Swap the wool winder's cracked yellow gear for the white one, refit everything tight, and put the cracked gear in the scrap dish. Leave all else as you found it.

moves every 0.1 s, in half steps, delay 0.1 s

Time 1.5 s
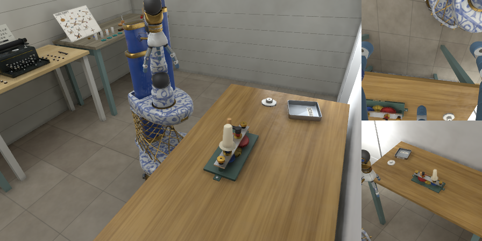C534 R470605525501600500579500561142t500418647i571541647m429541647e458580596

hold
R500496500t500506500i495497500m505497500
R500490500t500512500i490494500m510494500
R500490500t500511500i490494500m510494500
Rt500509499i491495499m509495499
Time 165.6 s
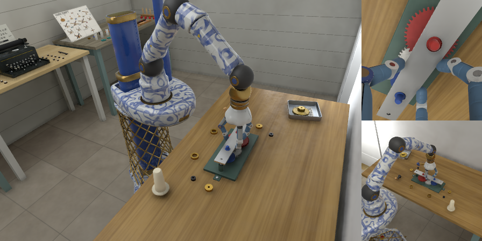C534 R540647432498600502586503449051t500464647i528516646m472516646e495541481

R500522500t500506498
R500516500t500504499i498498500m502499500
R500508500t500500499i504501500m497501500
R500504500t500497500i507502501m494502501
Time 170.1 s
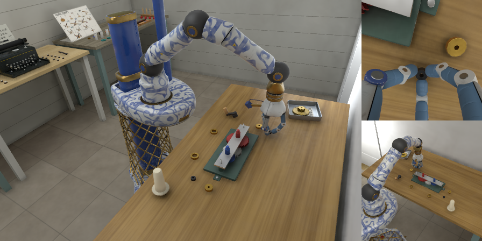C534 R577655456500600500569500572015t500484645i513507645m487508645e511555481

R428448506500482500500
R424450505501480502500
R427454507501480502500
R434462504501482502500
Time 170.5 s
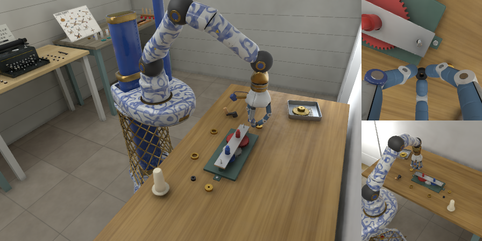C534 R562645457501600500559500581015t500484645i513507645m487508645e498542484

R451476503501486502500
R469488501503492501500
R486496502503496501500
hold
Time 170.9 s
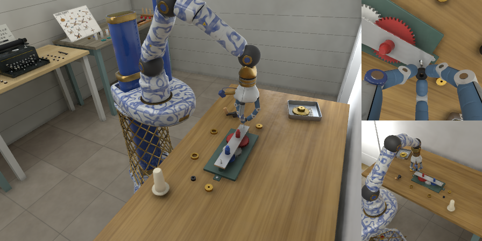C534 R553640458500600500552500586015t500484645i513507645m487508645e490535487

hold
hold
R499510498
R499520498
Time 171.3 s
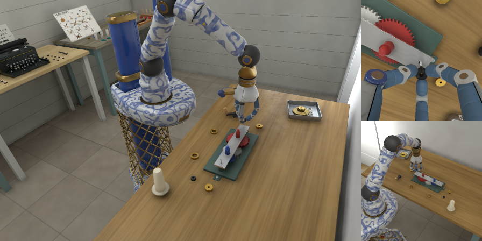C534 R552640458500600501551500586015t500484645i513507645m487508645e489535487

R499522498
R500518500
R500518500
R500520500i498499500m502499500
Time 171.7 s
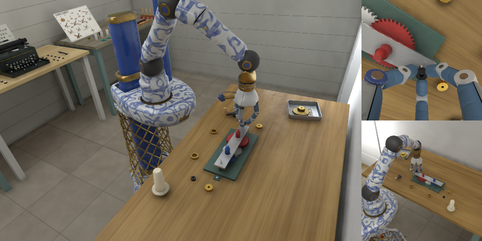C534 R552645458500600501551500586015t500484645i513507645m487508645e491537485

R500516500t500501500i499500500m501500500
R500510500t500499500i501500500m499500500
Rt500498500i501501499m499501499
Rt500498500i502501500m498501500
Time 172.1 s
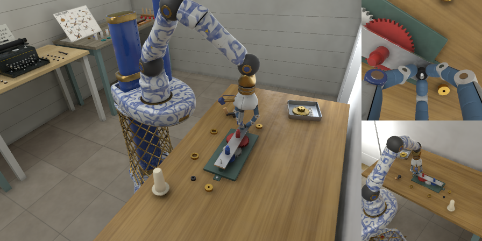C534 R552648458500600501551500586016t500484646i514508645m486508645e492538484

hold
Rt500498500i502501500
R498496501t500497501i503501501m498501501
R498482501i503502501m497501501
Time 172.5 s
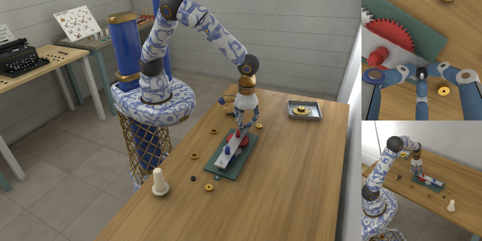C534 R552648458500600501551500586020t500481646i515509645m485509645e492538484

R503468501500494500500t500496501i504503501m495502501
R520470510499468498500t500494501i505503501m494503501
R539482523500438500500t500495500
R552506532500416500500i503501500
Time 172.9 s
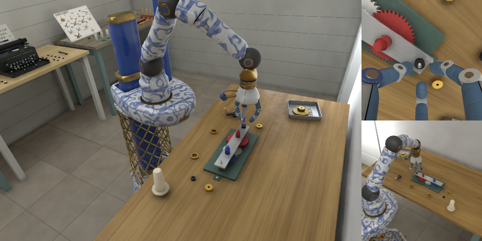C534 R556642460500600500530500595033t500475647i521512647m479512647e491537485

R558530538500404500500i502501500
R560544538500402500500
R555548535499410498500
R539540525499432498500
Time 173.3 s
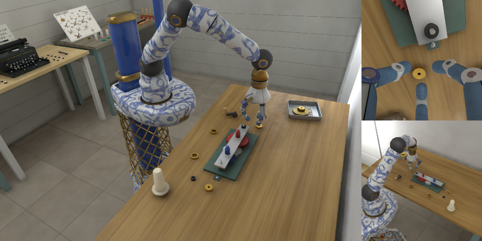C534 R569650468499600500461500592036t500474646i523513647m478513647e500546479

R524526517499458498500
R511512509499482498500
R503504501
R500500500500500500500
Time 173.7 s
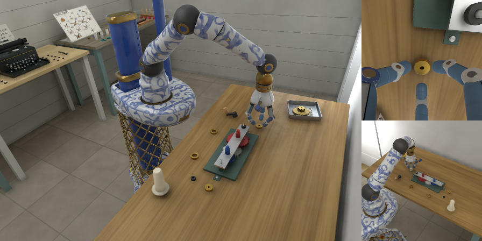C534 R572654470500600500444500583036t500474646i523513647m478513647e503549478

R500500500
R500502500
R497508499
R497516499
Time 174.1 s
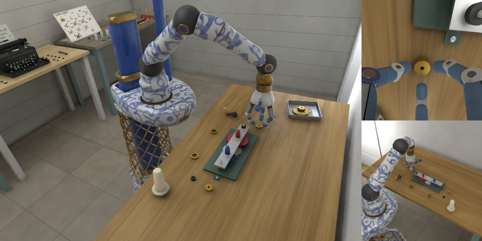C534 R572654470500600500444500583036t500474646i523513647m478513647e503549478

R500520500
R500520500t500503500i498499500m503499500
R500516500t500502499i497498499m504498499
R500510500t500505498i493496497m508496497
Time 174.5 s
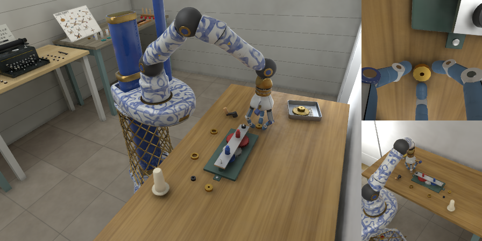C534 R572659470500600500444500583034t500475646i522513647m479512647e504551477

R501504502t500504500i497498500m504498500
Rt500502501i498499501
R500500500t500497501i502501501m498501501
Rt500501499i497499498m502499498
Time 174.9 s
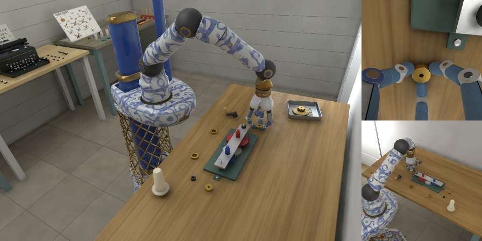C534 R572659470500600500444500583025t500478646i519510646m483510646e505552477

Rt500505498i493496497m506496497
Rt500507497i491495496m509495496
R500496500
R497488499500498500500t500507497i492496496m509495496
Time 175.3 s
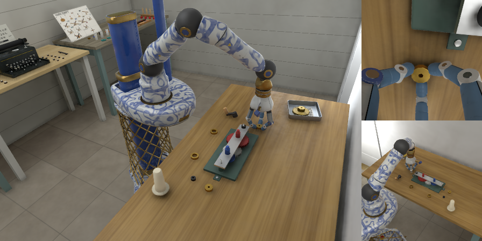C534 R572660470500600500444500583022t500479645i517509645m485509645e505552477

R492476494500492500500
R482466489502484499500t500506498
R469452481502470499500
R458440473500458500500
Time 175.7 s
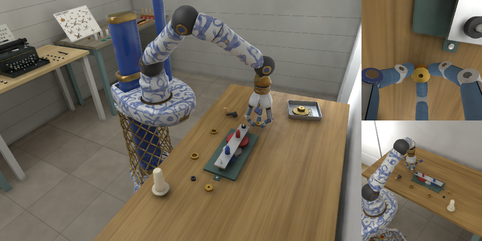C534 R569654469500600500437500577022t500479645i517509645m485509645e501549477

R450436468500450500500
R445438467501446502500
R445450465501446502500
R450468468500450500500
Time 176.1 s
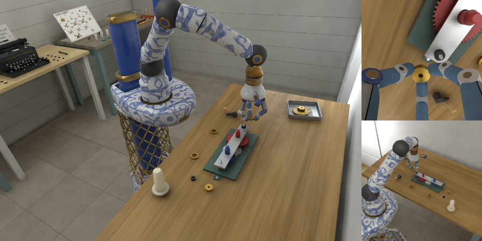C534 R559641462500600500413500548022t500479646i517509645m485509645e488542475

R468492479500466500500e466500486
R484510490501484502500e485510480
R494512495501494502500
hold
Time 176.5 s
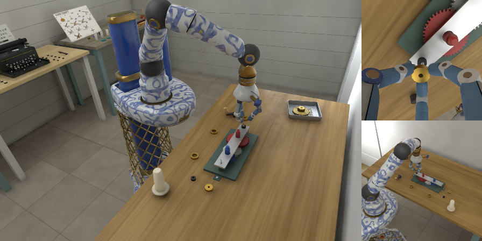C534 R552640458500600500404500529022t500479646i517509645m485509645e481541473

hold
hold
R501512502t500508497i490494496m509493495
R499522503t500512495i485492493m514491492e500512485
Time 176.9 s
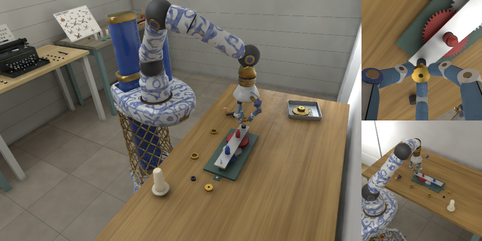C534 R552640458500600500404500528022t500479646i517509645m485509645e481542472

R499520503t500513494i485491492m515490491e496516482
R498512501e496512487
R500510500
R500508500500504500500
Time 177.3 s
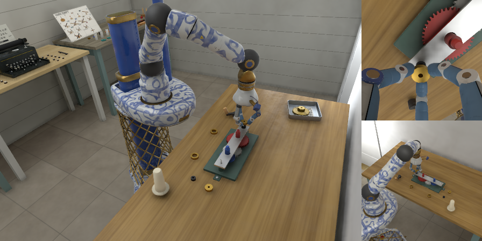C534 R552644458500600500404500528021t500480645i516509645m486508645e480544469

R500504500500524500500
R502502499499550498500
R502500499499580498500
R502500499500604500500
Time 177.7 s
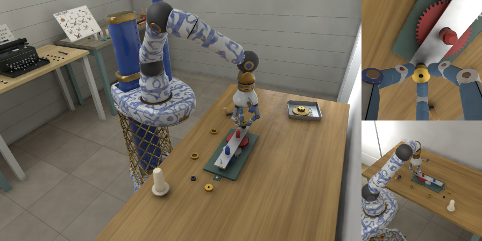C534 R552645458500600500415500552021t500480645i516509645m486509645e481544470

R502500499500616500500
R499498498500618500500
R499500498500618500500
R499500498500618500500i484492492m514488491
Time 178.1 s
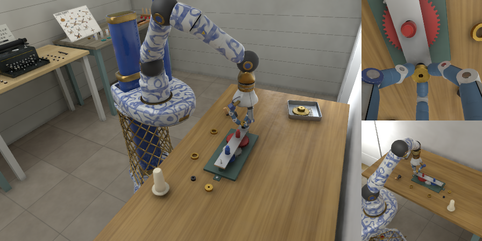C534 R552645458501600500483500599021t500480645i516509645m486510645e485540477

R499500498500616500500
R497500499501618502500
R497500499501618502500
R497500499500618500500
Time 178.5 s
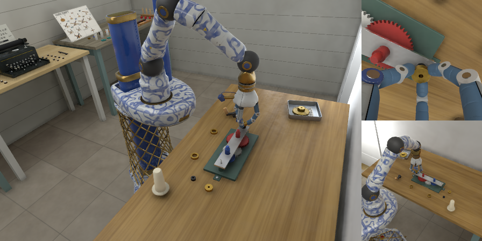C534 R553645458500600500565500576021t500480645i516509645m486509645e489538483

R497500499500618500500
R497500499500616500500
R496500501500616500500
R496500501501616502500
